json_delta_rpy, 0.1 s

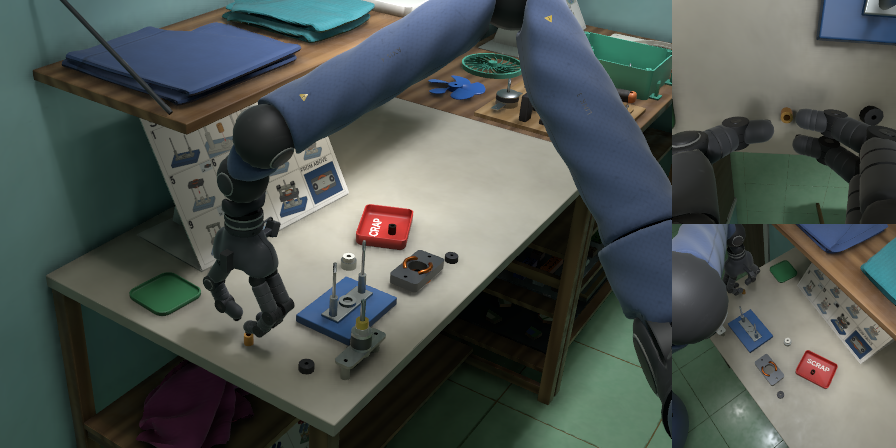R 661 -527 43, 0 0 -100, -79 61 0, 20, tips 0 -22 159, 15 21 160, -15 20 160. Base. Camera 592 629 904, -5 -86 -50, -100 4 3

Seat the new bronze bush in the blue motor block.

{"arm": {"position": {"x": 0.2, "y": -0.2, "z": -7.9}}}
